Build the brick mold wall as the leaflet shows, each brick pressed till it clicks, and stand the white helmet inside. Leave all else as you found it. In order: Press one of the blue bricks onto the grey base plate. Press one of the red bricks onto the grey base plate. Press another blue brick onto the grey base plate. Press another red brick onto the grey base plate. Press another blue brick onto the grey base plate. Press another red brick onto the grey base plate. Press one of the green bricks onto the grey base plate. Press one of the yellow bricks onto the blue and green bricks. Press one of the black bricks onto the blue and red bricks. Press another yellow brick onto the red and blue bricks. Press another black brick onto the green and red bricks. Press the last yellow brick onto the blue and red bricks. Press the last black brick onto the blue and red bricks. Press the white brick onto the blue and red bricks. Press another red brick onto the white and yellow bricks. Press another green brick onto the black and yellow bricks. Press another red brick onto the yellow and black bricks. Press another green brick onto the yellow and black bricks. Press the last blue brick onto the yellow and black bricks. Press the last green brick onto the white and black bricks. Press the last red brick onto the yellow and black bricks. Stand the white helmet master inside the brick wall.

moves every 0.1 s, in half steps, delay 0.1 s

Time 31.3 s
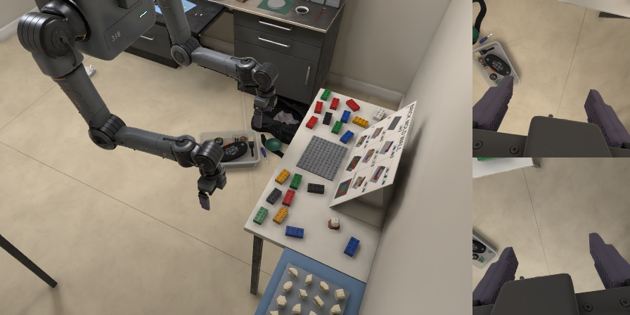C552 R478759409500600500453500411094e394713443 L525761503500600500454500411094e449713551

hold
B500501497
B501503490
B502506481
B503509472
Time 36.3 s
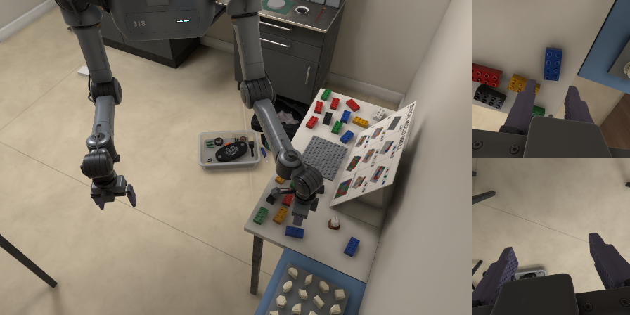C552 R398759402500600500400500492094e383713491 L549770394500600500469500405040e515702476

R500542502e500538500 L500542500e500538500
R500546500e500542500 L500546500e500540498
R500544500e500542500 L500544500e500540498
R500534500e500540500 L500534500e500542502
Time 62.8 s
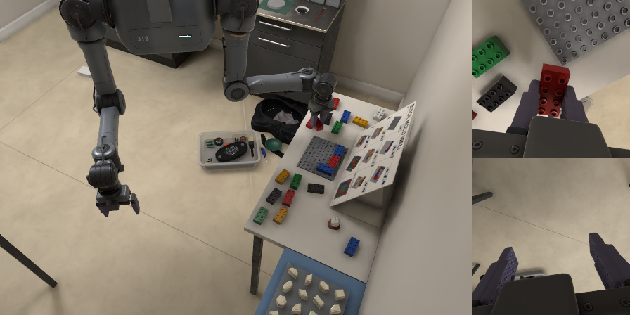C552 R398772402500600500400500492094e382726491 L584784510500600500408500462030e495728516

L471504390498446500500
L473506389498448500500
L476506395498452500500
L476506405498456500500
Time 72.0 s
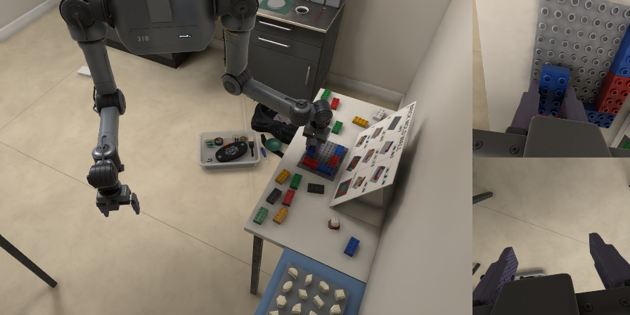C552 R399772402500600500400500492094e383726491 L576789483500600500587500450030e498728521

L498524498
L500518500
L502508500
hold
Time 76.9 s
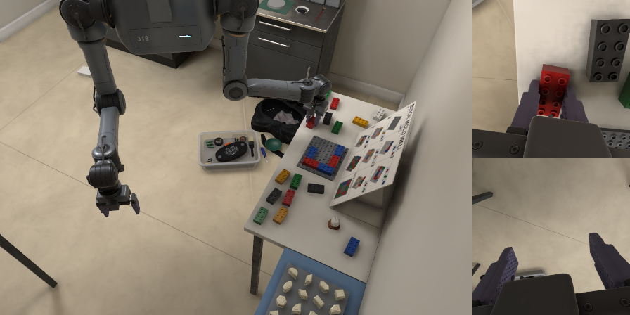C552 R398772402500600500400500492094e383726491 L583796529500600500583500444030e497728515

L499448496
L499456478
L501476453500498500500
L501486426500494500500
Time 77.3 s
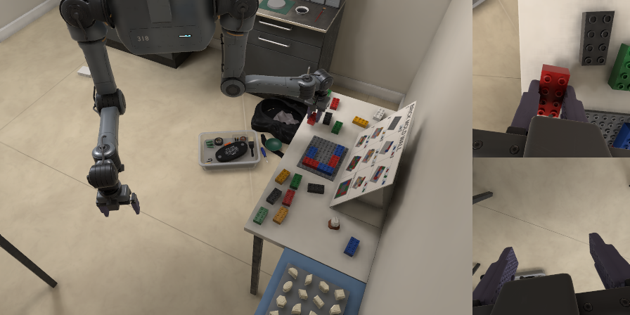C552 R399772402500600500400500492094e383726491 L583787526500600500583500444030e495728520

L504490409500494500500
L503494405498494500500
L502500410498494500500
L501504424
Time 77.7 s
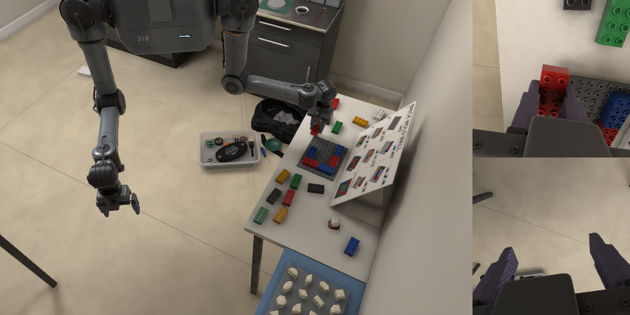C552 R399772402500600500400500492094e383726491 L584786506500600500586500448030e497728523

L501506445500498500500
L502504471
hold
L500500500
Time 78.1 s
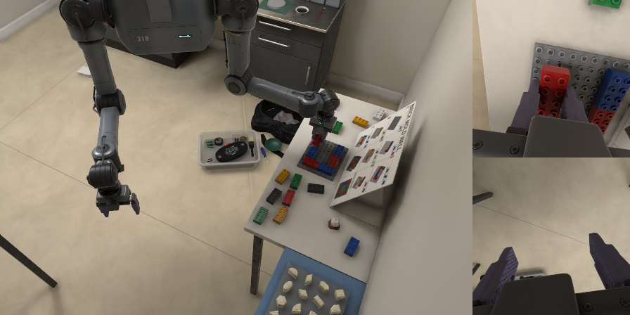C552 R398772402500600500400500492094e382726491 L584787497500600500586500450030e501728522

hold
L500502500
L500508502
L498518502
L498524500
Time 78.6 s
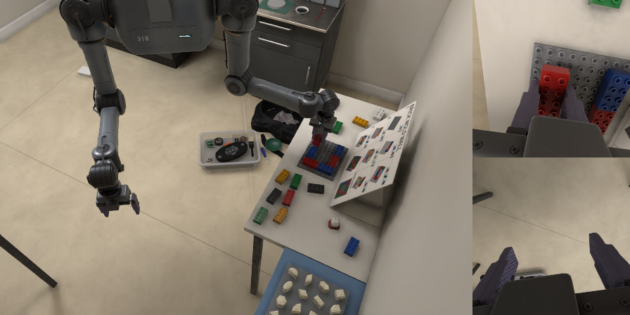C552 R399772402500600500400500492094e383726491 L584787497500600500586500450030e501728522

L500528498
L500524498
L500518498
hold
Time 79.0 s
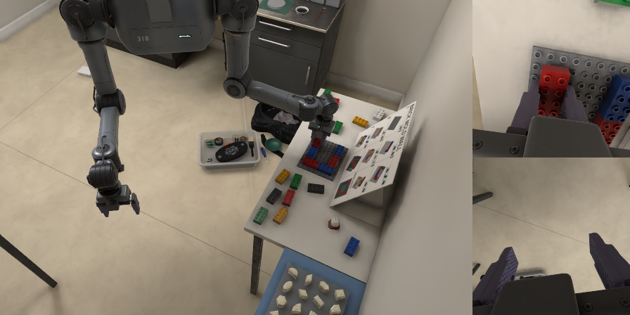C552 R399772402500600500400500492094e383726491 L584793497500600500586500450030e500728518

L498504500
hold
hold
L496514501
L494522501
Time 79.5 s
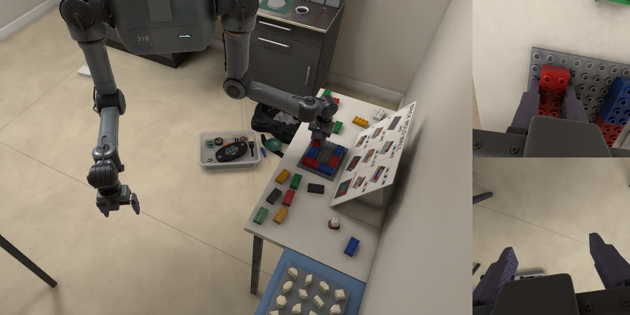C552 R399772402500600500400500492094e383726491 L584794496500600500586500450030e500728517

L494524501
hold
hold
L496510501
L498502500500500500510
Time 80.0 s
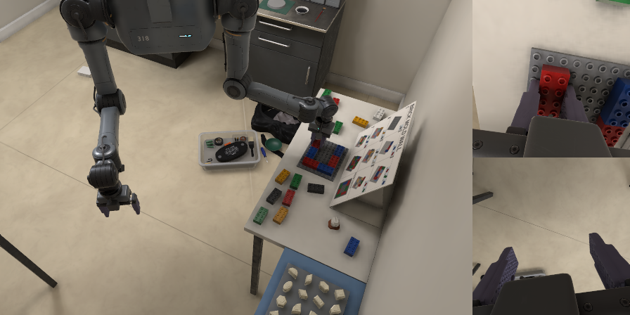C552 R399772402500600500400500492094e383726491 L584795496500600500586500450030e499728517

L500500498
hold
hold
L500496502
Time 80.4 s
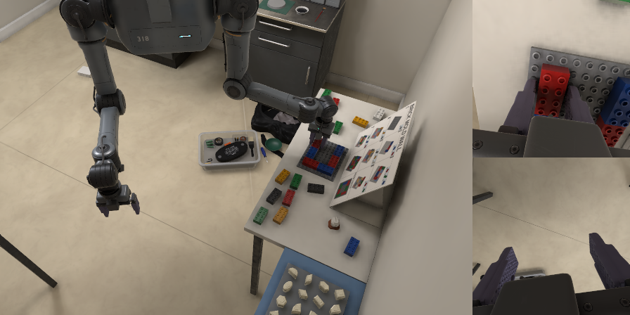C552 R398772402500600500400500492094e383726491 L584795496500600500586500450040e500728517

L500478502
L501462506
L510468527
L517482554
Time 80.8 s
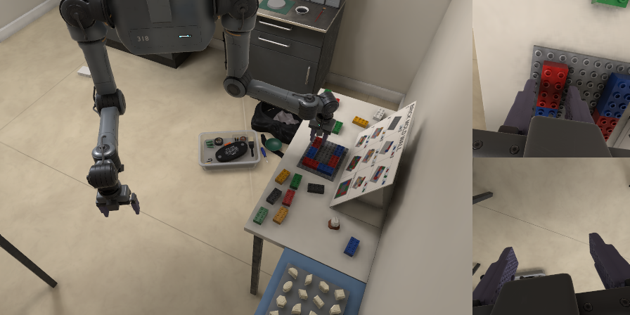C552 R398772402500600500400500492094e383726491 L584789497500600500586500450040e500728520

L523486581500502502500
L529482602500504500500
L534482617500504500500
L536484623500504500500
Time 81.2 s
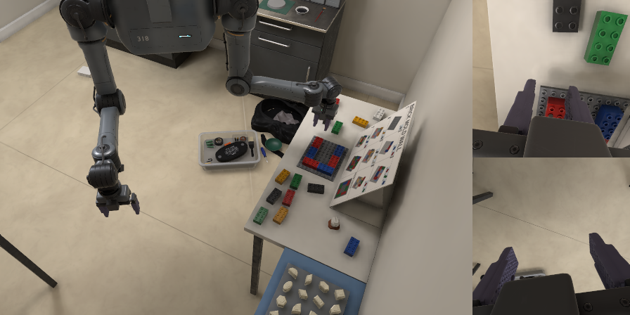C552 R398772402500600500400500492094e383726491 L590786517500600500586500448040e501728521

L536488625500504500500
L536490625500504500500
L536494623
L536498623502504500500
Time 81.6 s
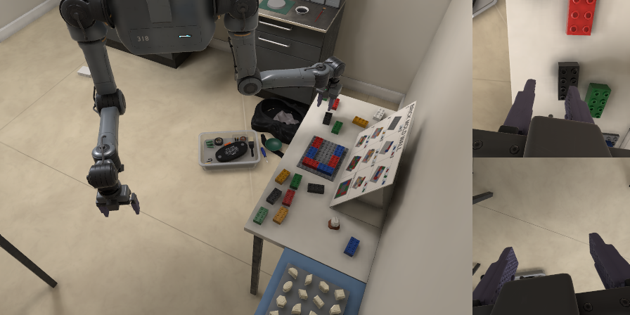C552 R398772402500600500400500492094e383726491 L598783544500600499584500446040e510728522

L534500617
L530502608502502500500
L524502585502502500500
L517502562
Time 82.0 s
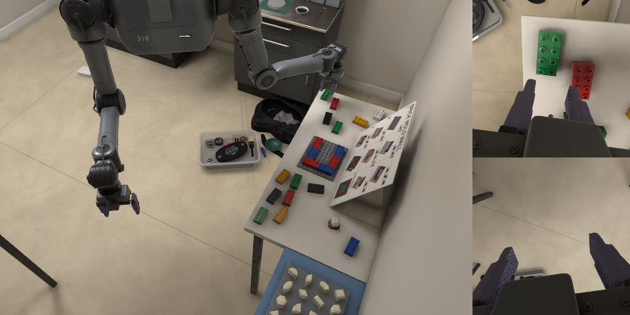C552 R399772402500600500400500492094e383726491 L605783571500600500583500444040e526724529

L508502531
L504500509
hold
L500500500
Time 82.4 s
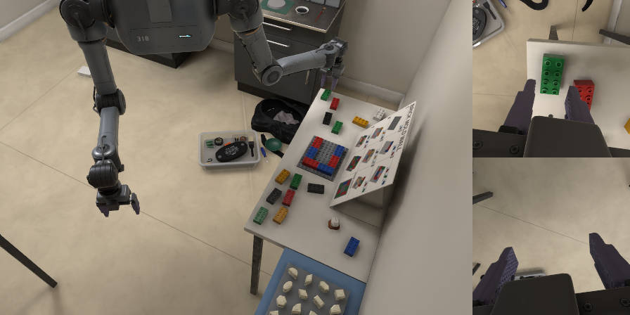C552 R398772402500600500400500492094e383726491 L607784575500600500582500443040e529723531

hold
hold
L500538500500492500500
L502570500500486500500
L500562498500490500500
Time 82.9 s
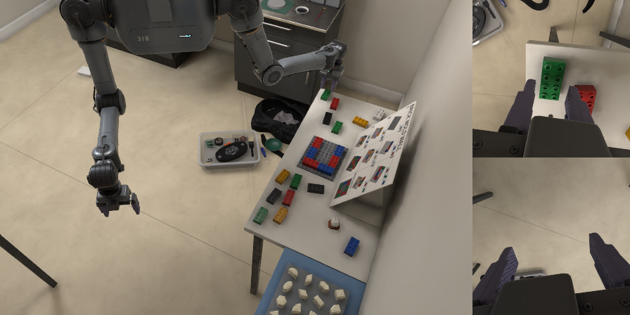C552 R399772402500600500400500492094e383726491 L607789575500600500585500447040e529723531

L500536500500496500460
L500516500
hold
hold
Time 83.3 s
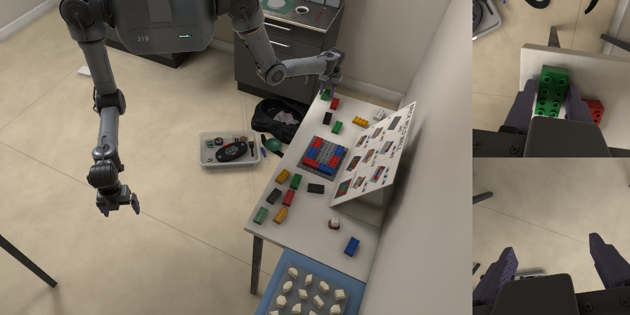C552 R399772402500600500400500492094e383726491 L607796575500600500586500450036e532722530

hold
hold
L500494500
L500470500
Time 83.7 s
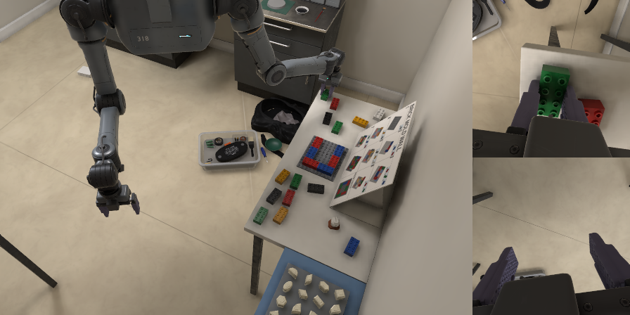C552 R399772402500600500400500492094e383726491 L607796575500600500586500450030e532722530

L499448496500502500500
L497458476500514500500
L495480454500526500500
L491492426500540500500
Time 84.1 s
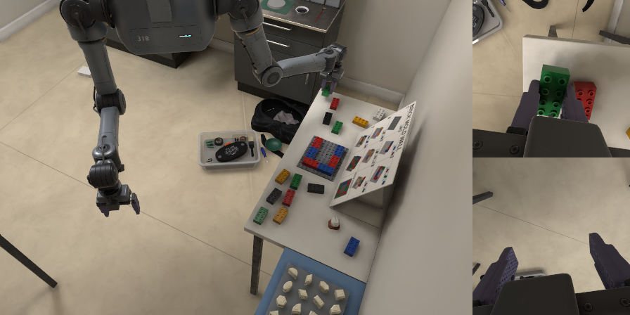C552 R399772402500600500400500492094e382726491 L606788572500600500582500443030e529723529

L489490406498552500500
L487490397498556500500
L486490393500558500500
L486492391500560500500
